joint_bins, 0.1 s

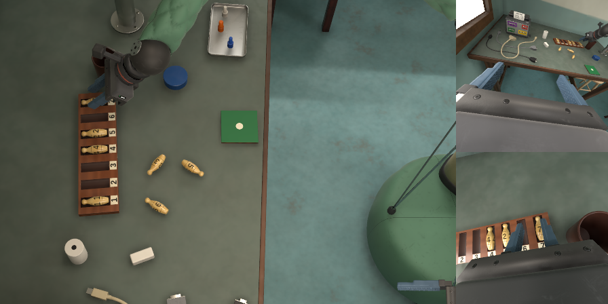R joints -12 111 -20 98 -127 37 87, 676 -889 61, 49 -49 -72, -71 -71 0, 34. L joints 37 22 -32 127 -131 68 6, 699 -49 207, 52 -78 -35, -83 -55 0, 110. Torso joints 566. Camera 1127 -170 1351, -37 -26 -89, -63 77 4

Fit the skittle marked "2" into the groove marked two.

117 127 142 128 128 134 129 80 128 128 128 128 128 128 128 255 128
